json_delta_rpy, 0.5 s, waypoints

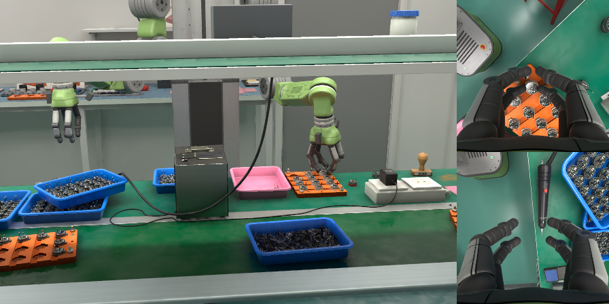R 433 -443 157, 0 1 -100, 100 -7 0, 47, tips 18 -31 146, 18 31 146, -18 31 146, -18 -31 146. L 472 364 34, -13 12 -98, 69 72 0, 5, tips 18 11 145, 18 -10 144, -18 -19 146, -18 17 146. Base. Camera 1971 -67 525, -96 7 -27, 8 100 -1

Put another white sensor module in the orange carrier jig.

{"right": {"position": {"x": -0.1, "y": 0.2, "z": 0.1}, "thumb": {"thumb_x": 0.0, "thumb_y": -0.6, "thumb_z": 0.1}, "index": {"index_x": 0.0, "index_y": 0.4, "index_z": 0.0}, "middle": {"middle_x": 0.0, "middle_y": 0.2, "middle_z": -0.2}, "ring": {"ring_x": 0.0, "ring_y": -0.8, "ring_z": 0.1}}, "left": {"position": {"x": -0.8, "y": -1.4, "z": 0.4}, "grip": 0.13, "thumb": {"thumb_x": 0.0, "thumb_y": 7.0, "thumb_z": 1.0}, "index": {"index_x": 0.0, "index_y": -8.0, "index_z": 2.0}, "middle": {"middle_x": 0.0, "middle_y": 1.0, "middle_z": 0.0}, "ring": {"ring_x": 0.0, "ring_y": 0.0, "ring_z": -1.0}}}
